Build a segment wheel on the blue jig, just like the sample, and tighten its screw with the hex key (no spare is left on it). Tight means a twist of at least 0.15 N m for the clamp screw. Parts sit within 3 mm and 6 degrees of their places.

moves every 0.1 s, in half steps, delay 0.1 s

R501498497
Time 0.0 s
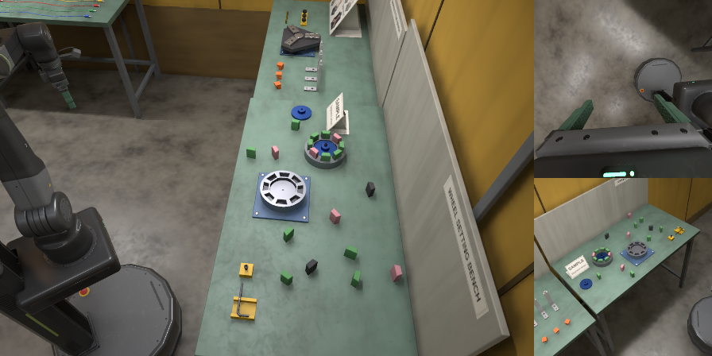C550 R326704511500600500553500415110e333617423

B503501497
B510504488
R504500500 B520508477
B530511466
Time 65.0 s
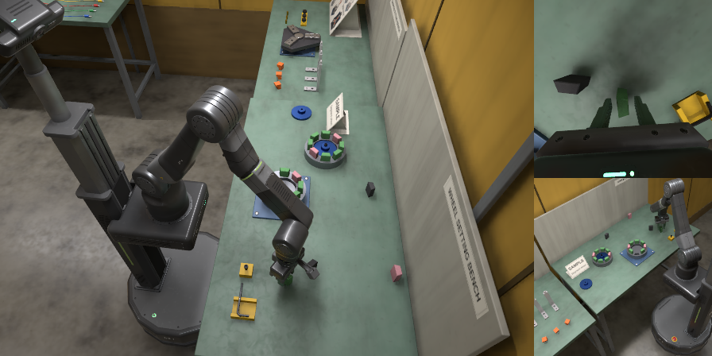C550 R516765369500600500439500421040e472636410

R500498500500500500460
hold
hold
hold
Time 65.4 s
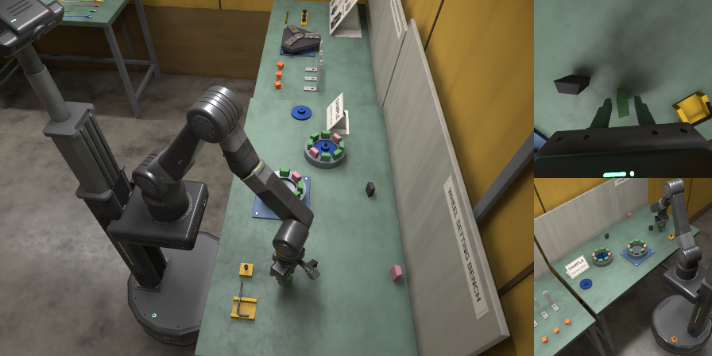C550 R516765369500600500439500421040e472636410

hold
hold
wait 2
R497484504499496498500
R496464506499490498500
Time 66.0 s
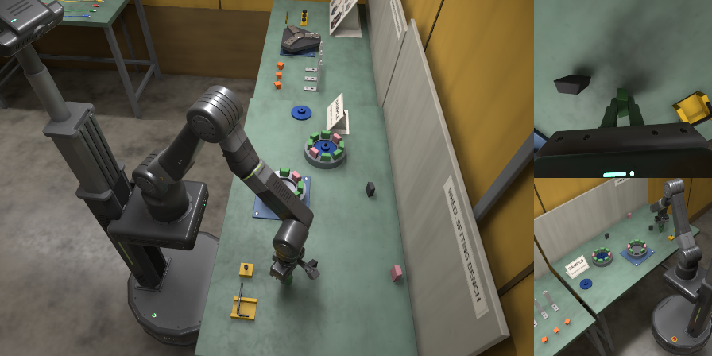C550 R516765369500600500439500421017e472636410

R496440524500480500500
R494424547501470502500
R491426578500460500500
R487442602500454500500
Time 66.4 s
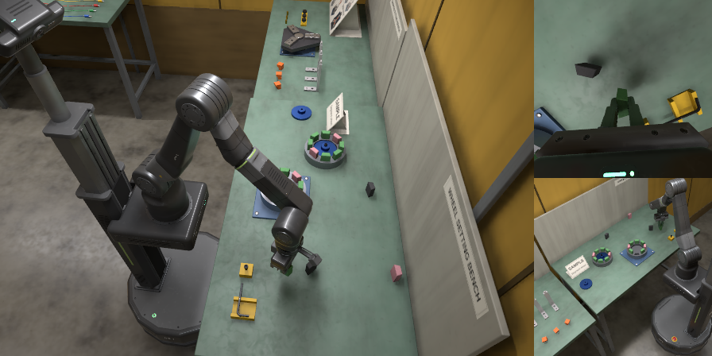C550 R516753374500600500451500413017e465629416

R486460613500454500500
R486472618500458500500
R485476621503460501500
R486478622503460501500
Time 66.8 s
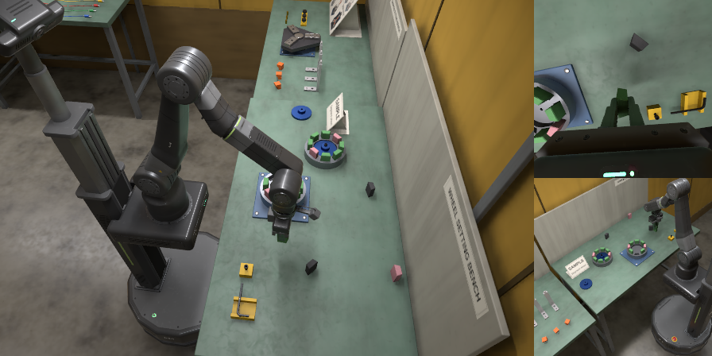C550 R513744398500600499483499402017e453622430

R486478622502462499500
R485478621502462499500
R485478621501462502500
R486480622501460502500
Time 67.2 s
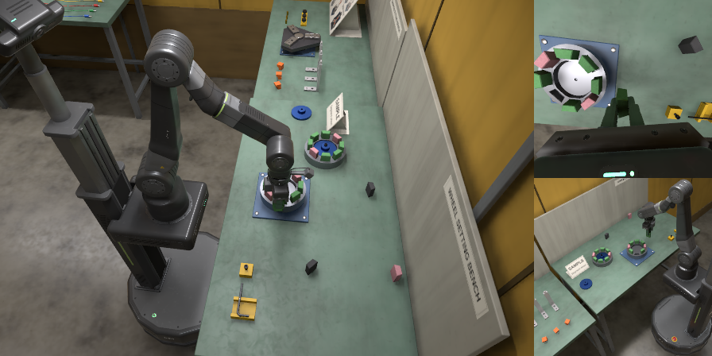C550 R511739424501600500512500401017e444618440

R486482622502458499500
R486486618502458499500
R488500608503458501500
R490516594503460501500
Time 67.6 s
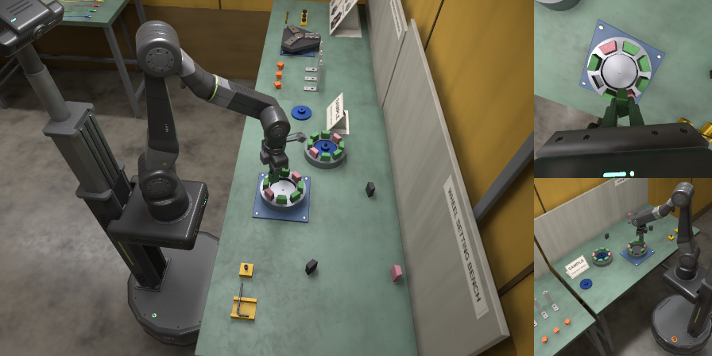C550 R508735450500600499542499409017e437617447

R494526561502470499500
R498528528502482499500
R501518506
R500506500
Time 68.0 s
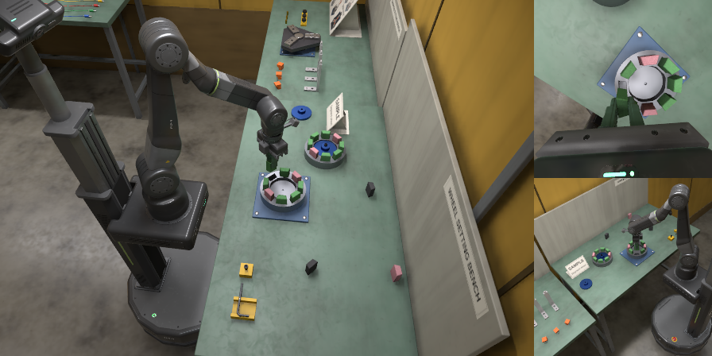C550 R507740464500600500561500421017e440618452

R500500500500500500500
hold
hold
hold
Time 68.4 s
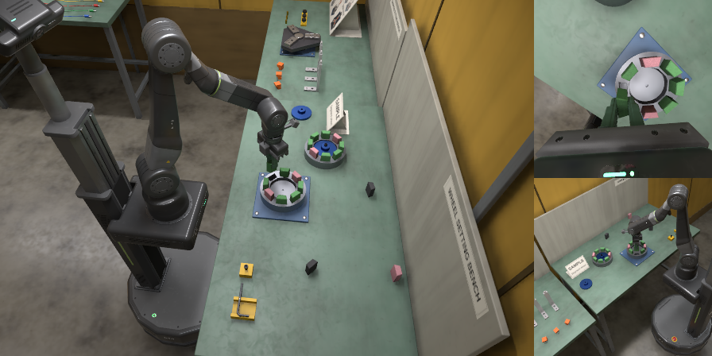C550 R507741464500600500562500421017e441618452

R498500496
hold
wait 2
R499518498
R499536498
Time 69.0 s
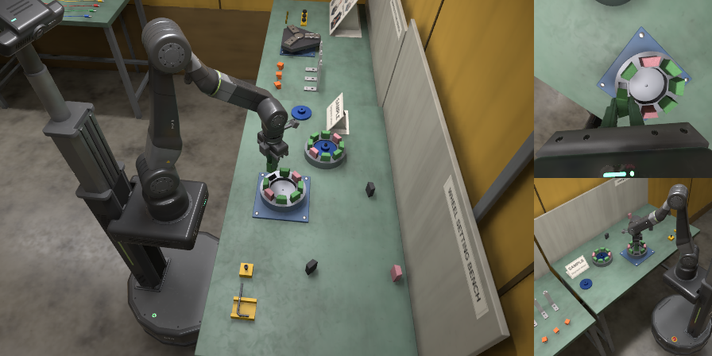C550 R507741464500600500562500421017e441618452

R499544498
R499540498
R499532498
R497526499
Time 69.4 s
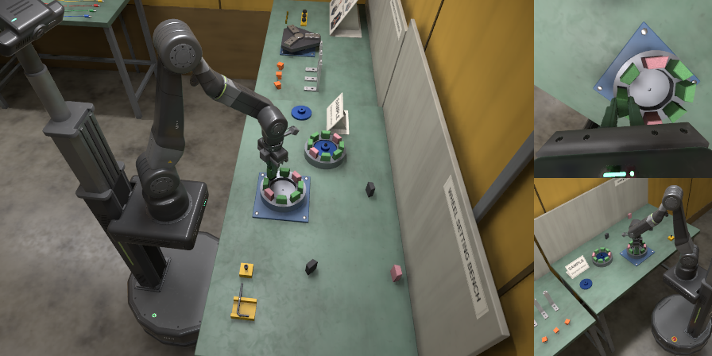C550 R507750464500600500562500421017e447620455

R497524499
R499522498
R499512498
hold
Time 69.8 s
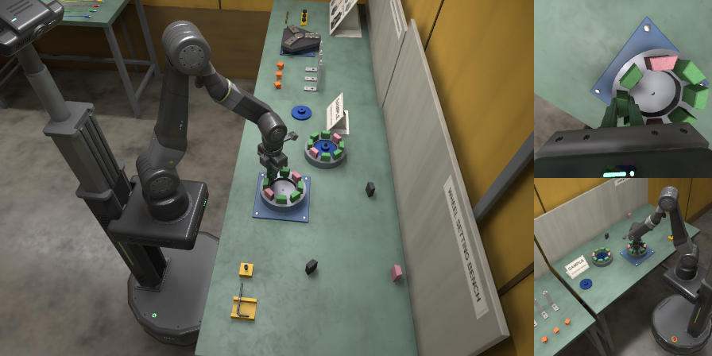C550 R507755464500600500562500421017e452622457

hold
R499500498500500500523
hold
hold
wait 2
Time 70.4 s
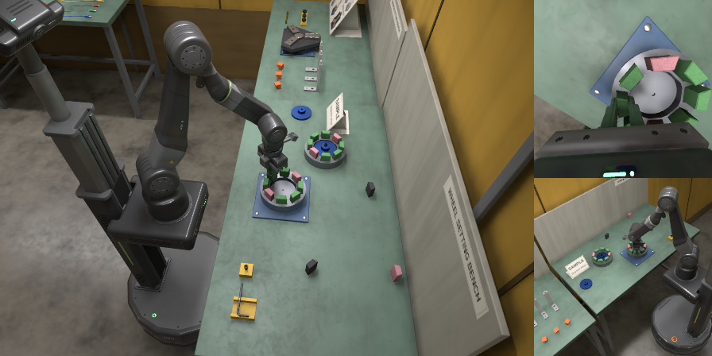C550 R507756464500600500562500421018e452622457

hold
R498490501
R498474501
R503456516500496500518
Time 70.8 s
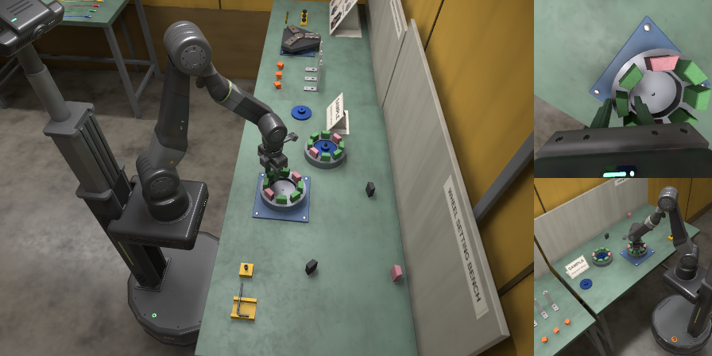C550 R507755464500600500562500421040e452622457

R514442542500488500500
R523452575500482500500
R533480604500478500500
R539504621500474500500
